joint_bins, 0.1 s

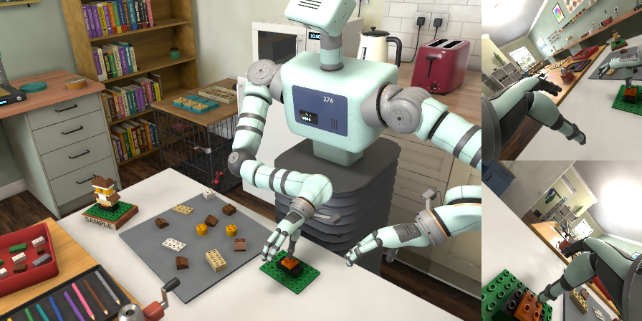R joints 60 -2 -69 88 18 -119 122, 479 139 83, 48 -1 -88, 88 -2 48, 81, tips 13 -10 104, 17 87 105, 4 86 106. L joints 5 74 13 109 125 -63 -2, 465 357 200, 10 -39 -91, -82 48 -30, 81, tips 13 10 103, 18 -89 104, 3 -90 105. Torso joints 194. Base. Camera 1036 581 739, -62 -62 -48, -69 72 -5

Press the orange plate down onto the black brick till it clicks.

128 128 128 128 128 128 128 255 128 128 128 128 128 128 128 128 128 128 128 128 128 128 128 128 255 128 128 128 128 128 128 128 128 128 128 128 128 128
